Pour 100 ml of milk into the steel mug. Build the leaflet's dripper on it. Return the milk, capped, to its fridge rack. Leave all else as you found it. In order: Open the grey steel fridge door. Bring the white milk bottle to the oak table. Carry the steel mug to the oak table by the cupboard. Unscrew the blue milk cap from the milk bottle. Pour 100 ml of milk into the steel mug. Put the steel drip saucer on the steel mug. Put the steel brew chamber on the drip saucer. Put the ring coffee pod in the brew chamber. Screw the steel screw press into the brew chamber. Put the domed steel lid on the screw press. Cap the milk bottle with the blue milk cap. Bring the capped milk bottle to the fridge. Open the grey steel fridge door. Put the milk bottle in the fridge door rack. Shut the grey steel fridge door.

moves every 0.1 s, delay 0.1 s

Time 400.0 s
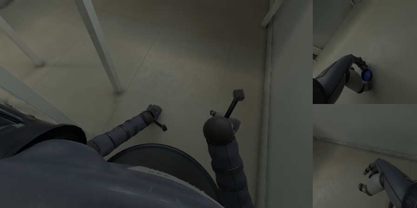C562 R559636311490573568591534477018t515524624i515570626m506544574r490540566l479539559e562632219 L498720345492599506451501413040t515482625i524425626m506427625r490459566l479461560e441631272 E522562

Lt500500499i500505500m499500500
Lt501494498i500500499m500501498r500500499l500500499
L499501499t501486497i499502498m500504497r500500497l500500497
Lt501483496i499505498m500507497
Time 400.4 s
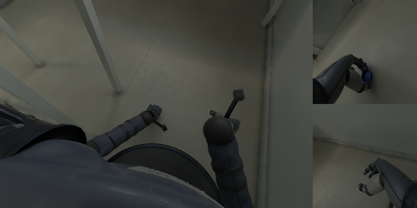C562 R559636311490573568591534477018t515524624i515570626m506544574r490540566l479539559e562632219 L498720345492599506451501413036t515480624i524429625m506429625r490459565l479461559e441631272 E522562

Lt500488498m500506498r500500497l501500497
Lt500490498i499506499m500507498r500500497
Lm500507499l501499498
Lr500500497l500500498
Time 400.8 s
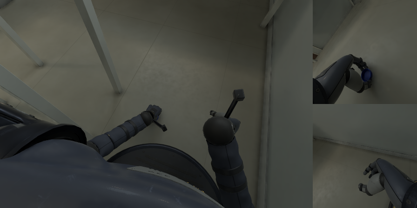C562 R559636311490573568591534477018t515524624i515570626m506544574r490540566l479539559e562632218 L498720345492599506451501413035t515479624i524429625m506429625r490459561l479461556e441631272 E522562

Ll500500498
Rt500496501i500506501m500500506
Rt500484502i500518501m499506525 Lr500499497l500499498
Rt500472501i506529500m498531545
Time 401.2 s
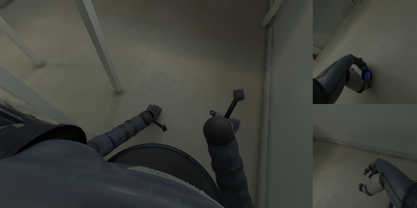C562 R559636311490573568591534477022t515521625i515574626m506543578r490540566l479539559e562632218 L498720345492599506451501413035t515479624i524429625m506429625r490460559l479460553e441631272 E522562

Rt500470498i505525498m499557542
Rt500480497i503516497m501555523
Ri504507498m501530504 Lr499499499l500499499
Rm501512499
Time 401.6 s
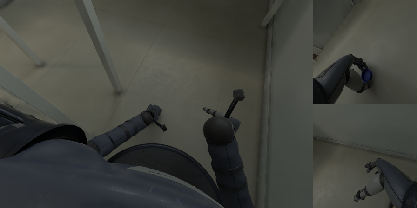C562 R559636311490573568591534477096t515490624i520602625m505600626r490540566l479539559e562632218 L498720345492599506451501413035t515479624i524429625m506429625r490459557l479459552e441631272 E522562

hold
Rt500504501i501498501m501498500
Rt500514501i501490501m501488500 L500496500
Rt500515501i500489501m500488500 L500491500
